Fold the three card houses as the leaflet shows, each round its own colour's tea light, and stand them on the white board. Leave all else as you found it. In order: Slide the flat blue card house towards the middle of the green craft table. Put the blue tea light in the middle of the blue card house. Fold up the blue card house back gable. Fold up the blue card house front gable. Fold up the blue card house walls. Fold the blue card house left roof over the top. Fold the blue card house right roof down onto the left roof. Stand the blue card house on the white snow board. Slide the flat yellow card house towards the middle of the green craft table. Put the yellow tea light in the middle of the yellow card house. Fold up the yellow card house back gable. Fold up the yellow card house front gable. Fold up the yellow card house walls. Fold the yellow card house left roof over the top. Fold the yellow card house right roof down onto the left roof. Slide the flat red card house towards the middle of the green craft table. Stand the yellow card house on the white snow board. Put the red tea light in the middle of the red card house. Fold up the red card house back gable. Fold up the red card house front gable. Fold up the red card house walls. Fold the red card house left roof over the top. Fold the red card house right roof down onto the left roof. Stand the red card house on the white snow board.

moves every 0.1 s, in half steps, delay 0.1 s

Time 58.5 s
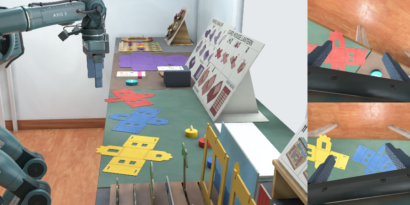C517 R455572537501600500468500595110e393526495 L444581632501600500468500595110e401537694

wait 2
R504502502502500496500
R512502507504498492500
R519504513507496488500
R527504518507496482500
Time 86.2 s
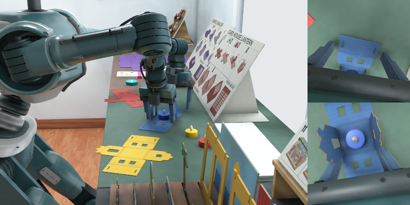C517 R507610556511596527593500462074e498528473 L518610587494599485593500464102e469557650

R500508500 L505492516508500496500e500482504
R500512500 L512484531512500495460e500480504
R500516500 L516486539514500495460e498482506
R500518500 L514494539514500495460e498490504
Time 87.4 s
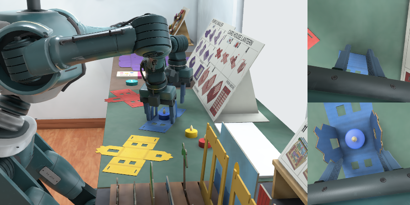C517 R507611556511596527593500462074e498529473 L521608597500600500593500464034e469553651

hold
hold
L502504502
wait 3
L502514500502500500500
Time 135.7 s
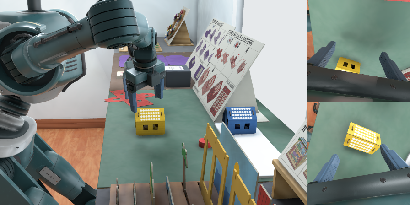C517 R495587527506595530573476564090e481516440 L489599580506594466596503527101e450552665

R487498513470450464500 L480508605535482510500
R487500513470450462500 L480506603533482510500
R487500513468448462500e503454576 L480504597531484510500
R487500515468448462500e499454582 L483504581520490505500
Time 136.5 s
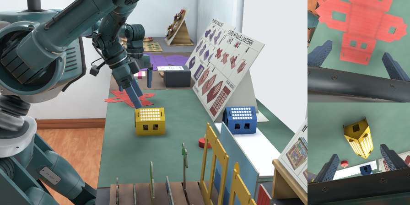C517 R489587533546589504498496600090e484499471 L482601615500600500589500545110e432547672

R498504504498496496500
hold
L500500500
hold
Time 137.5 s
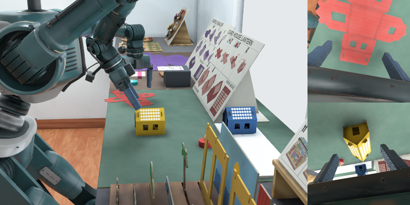C517 R488589534550586504492500600090e485498476 L482601615500600500589500545110e432547672

R516526503 L500534500
R534554504 L500564502
R542566502 L502566502
R538560502 L502548500
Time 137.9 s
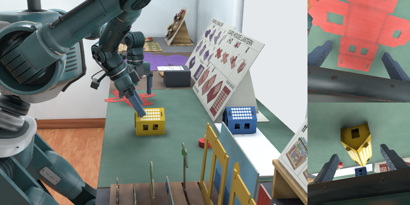C517 R491594534550587504492500600090e488502477 L482607615500600500589500545110e432549672

R528548502 L500526498
R522534501
R512518501
hold
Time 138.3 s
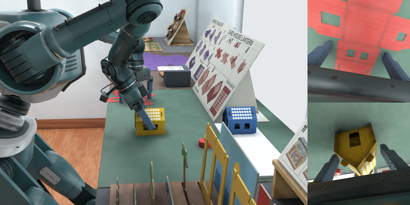C517 R498605535550586504492500600090e492510479 L482613615500600500589500545110e432550672

L498510500
R500498500500500500473 L498510500500500500477
hold
R502500502
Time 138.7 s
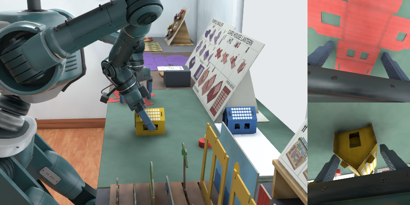C517 R498605535550586504492500600084e492511479 L482613615501600500589500545101e432550672

hold
hold
R500500500
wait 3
R502472500500500500497 L500480500
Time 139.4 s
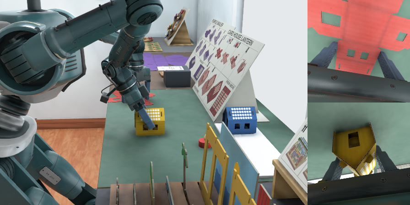C517 R498605535550586504492500600064e492511479 L482613615500600500589500545089e432550672

R504442500e473454478 L506450498
R508418492 L528432496500504500500
R521414483498502500500 L549436485500506500500e551484487
R548436465 L547462449500512500500e578490475
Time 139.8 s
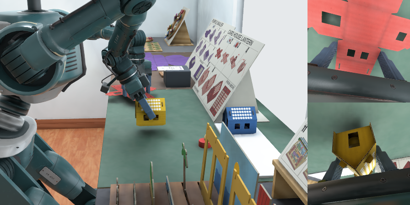C517 R499595534550586504492500600064e488503474 L484604615500600500590500544089e434549671

R573466446 L533488414500520500500
R584488435 L520500393500524500500
R586498433 L513500391500522500500
R584500435 L509500390500522500500
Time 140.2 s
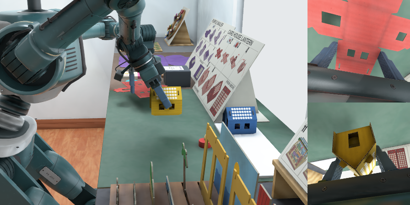C517 R512586524550587504492500600064e482501458 L492599599500600500595500532089e453549664

R584500435e490536437 L509502390500524500500e591502425
R584500435e492544439 L509504390500524500500e583500419
R584500433e495552446 L508512392498522500500e575506414
R584500435e497550456 L507536410498516500500
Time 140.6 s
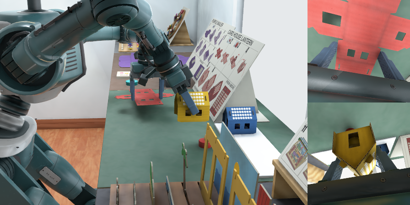C517 R528586512550587504492500600064e480509444 L494600579500600501598500518089e473550647

R584502435 L504558432500510500500
R584500435 L502562460
R582500435 L501550486
R582500435 L500530498
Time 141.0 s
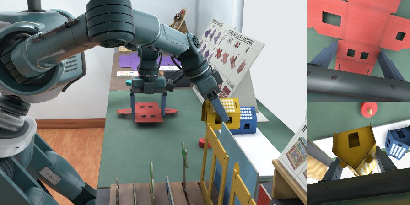C517 R549586496550587504492500600064e479517436 L495610560500600501600500507089e482555634

R584502437
R580518441
R569540448
R544564467
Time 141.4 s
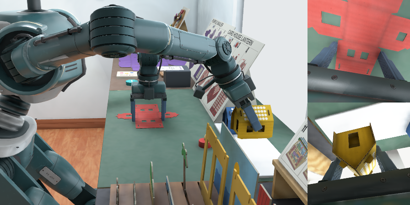C517 R566587482550587504492500600064e481523436 L495613560500600501600500507089e482557634

R519580487
R504572498e513522511
R500552500e510514509
R500526502
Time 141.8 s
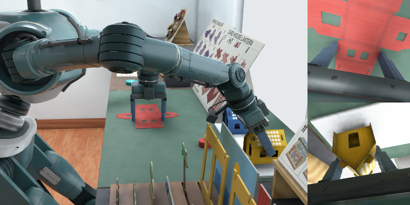C517 R572602477550587504492500600064e485530438 L495613560500600501600500507089e482557634

hold
hold
R498514500500500502514 L500506500500500502511
hold
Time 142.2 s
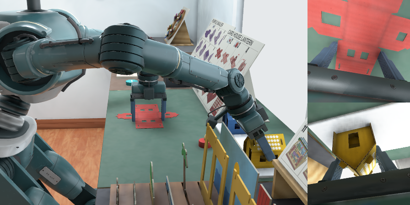C517 R572603478551586504492500600064e485531439 L495613560501600500600499507089e482557634

hold
hold
R496486500500500500512 L502498500
R484464499 L502486500
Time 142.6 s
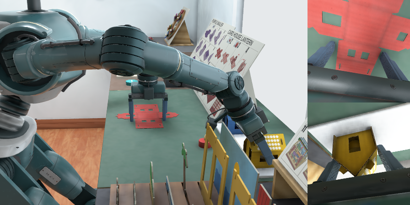C517 R572605478550586504492500600078e486531439 L495613560501600500600499507100e482557634

R470440498 L500462506496500500510
R458422498 L497436516488500499500
R450438503500508502472 L498436540478500499500
R445476515504520506500e483492483 L496458570466500498500
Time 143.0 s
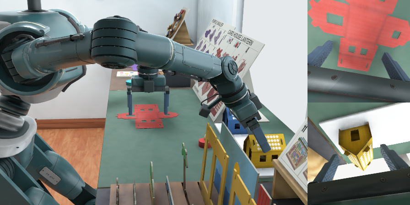C517 R567596477550586504492500600090e480526434 L495607561501600498600500507109e480554637

R442504525509538513500e498500498 L495480592458500498500
R442512527513556517500 L492492598456500497500
R444512525517568521500 L492498600456500495500
R444514525519572521500 L492502600458500498500
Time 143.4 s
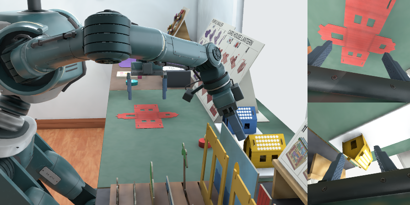C517 R554591481544590497519494598062e479524433 L494599579502595469600500507110e456554661

R446514529519572521500 L495514584466500498500
R448516533519574521500 L498532560480500497500
R456516539517572521500e522496531 L498534532492500498500
R463518546517572521500e524498535 L497520512
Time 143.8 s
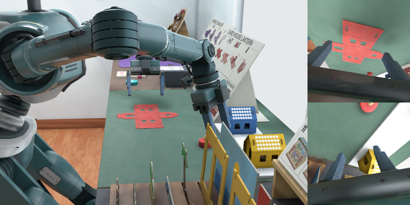C517 R542594488525596491568489573062e482523437 L493602596504584446600500507110e431552672

R473518552519572521500e526506538
R483518555519572521500e526512538
R493518558515560517500
R503516558509540511500
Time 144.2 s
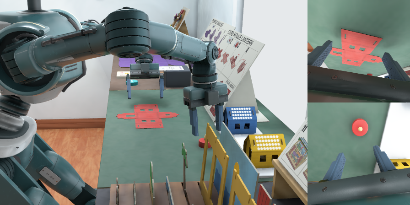C517 R537597497508600495594494533062e488524445 L492605598504584446600500507110e429553672

R505512544506520506500
R503506520
hold
hold
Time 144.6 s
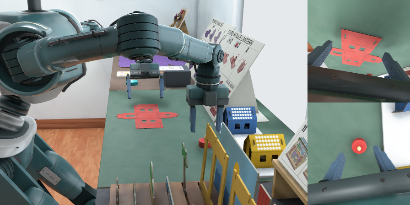C517 R537600507499600500600501507062e492526452 L492605598504584446600500507110e429553672

hold
R502526498 L500522498
R502552496 L500540496
R500556496 L500542496
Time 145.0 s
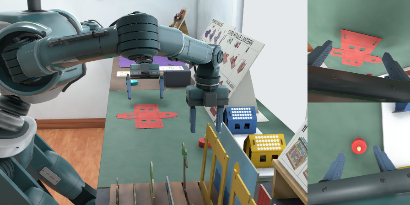C517 R537601507500600500600500507062e492527452 L492605597504584446600499507110e430553672

R500540498 L500532498
R500520500 L500516500
hold
hold
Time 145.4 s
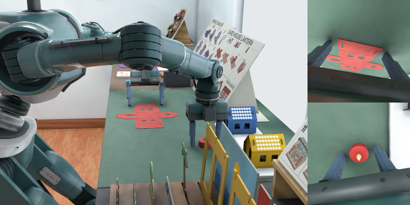C517 R537611506500600500600500507062e493531452 L492611597504584445600500507110e430555672

R500500500500500500468 L500512500502500500477
hold
hold
L500512500500500500500
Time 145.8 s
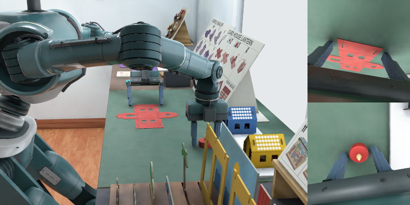C517 R537611506500600500600500507053e493531452 L492611597504584446600500507106e431555672

L498512500
L498512500
hold
R502502500500500500493
R502502502500500500504
hold
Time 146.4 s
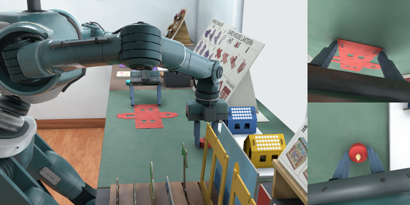C517 R537611506500600500600500507036e493531452 L492611597504584445600500507089e430555672

hold
R500502500
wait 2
R500474502500500500490
R496448508
R480440531
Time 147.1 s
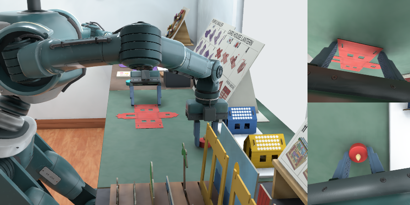C517 R537609507500600500600500508036e493531452 L492611597504584445600500507089e430555672

R465452556e501464524
R454470573
R447488581
R445500583
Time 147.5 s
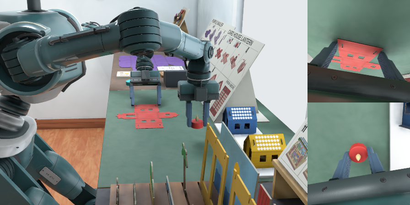C517 R530599517500600500600500508036e493524456 L492611597504584445600500507089e431555672

R445502585
R445502585
R445500583e508488565
R445500583
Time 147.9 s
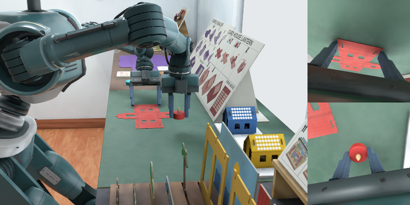C517 R518599535500600500600500507036e495522468 L492611597504584445600500507089e430555672

R445500583
R445502585
R445500583
R445502581
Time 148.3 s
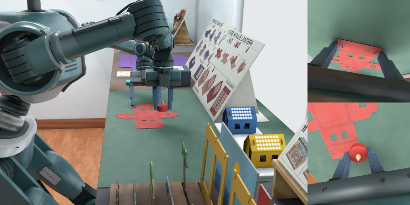C517 R506599553500600499600500507036e496521483 L492611597504584445600500507089e430555672

R449506577502502500500
R460516562
R473522542
R487518521
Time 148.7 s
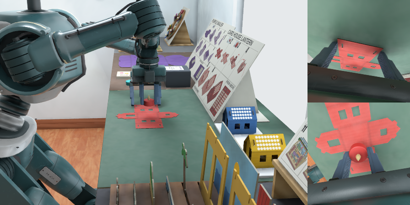C517 R496600568500600500600500506036e495522498 L492611597504584445600500507089e431555672

hold
hold
hold
R504520500
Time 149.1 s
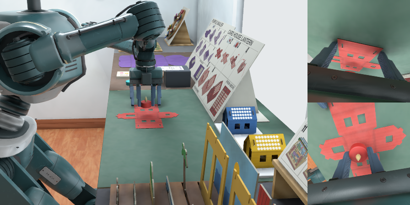C517 R494603571500600500600500506036e495523501 L492611597504584445600500507089e430555672

R506540500500502500500e501514510
R506542500
R506530502500502500512
R504516500
